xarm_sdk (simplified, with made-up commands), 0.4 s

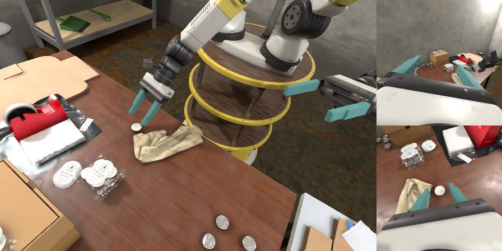R 645 -131 58, 66 -10 -74, -14 -99 0, 58. L 515 292 316, 82 -57 -7, -57 -78 -26, 110. Camera 974 244 586, -59 -31 -75, -59 80 13
right.set_servo_cartesian([644.9, -130.6, 58.2, 179.8, -42.1, -7.9])
right.set_gripper_position(450)
left.set_servo_cartesian([514.9, 292.3, 316.3, -105.3, -74.4, -110.1])
left.set_gripper_position(850)

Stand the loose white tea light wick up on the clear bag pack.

right.set_servo_cartesian([656.2, -132.9, 23.7, 179.9, -42.2, -7.9])
right.set_gripper_position(388)
left.set_servo_cartesian([515.1, 292.4, 316.2, -105.2, -74.3, -110.3])
